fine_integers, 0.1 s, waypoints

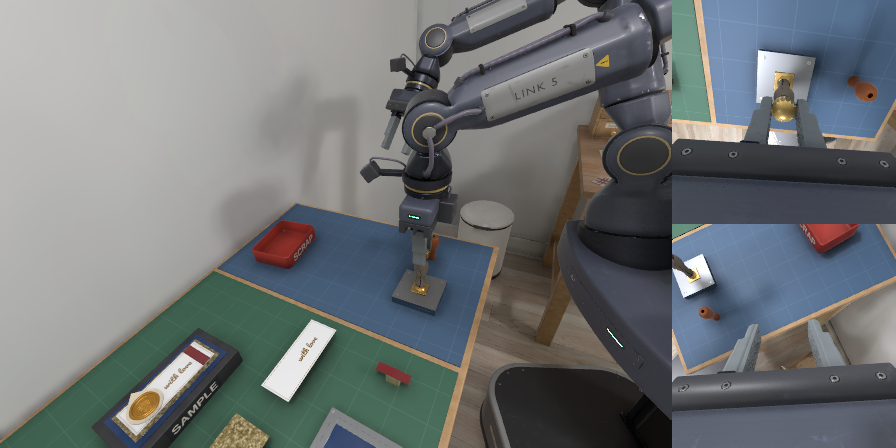R 515 -275 192, 40 42 -82, 72 -70 0, 50. L 484 -4 103, 0 0 -100, -38 -92 0, 24. Base. Camera 549 423 456, 15 -82 -55, -99 -11 -11
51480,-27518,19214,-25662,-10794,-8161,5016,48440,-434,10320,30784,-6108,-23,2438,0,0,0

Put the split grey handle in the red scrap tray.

51257,-25368,18814,-25666,-10797,-8159,5016,48790,199,11651,30769,-6218,-7,1250,17,31,6
